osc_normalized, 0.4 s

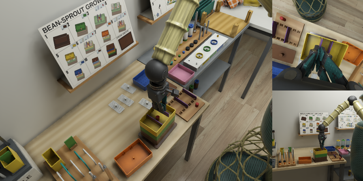R 622 13 974, -7 2 -100, 43 90 -1, 3. Base. Camera 518 550 1767, 23 -59 -77, -96 -26 -8

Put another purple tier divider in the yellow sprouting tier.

[-0.024, 0.016, -0.105, -0.033, -0.091, -0.002, 1.00, 0.000, 0.000, 0.000]
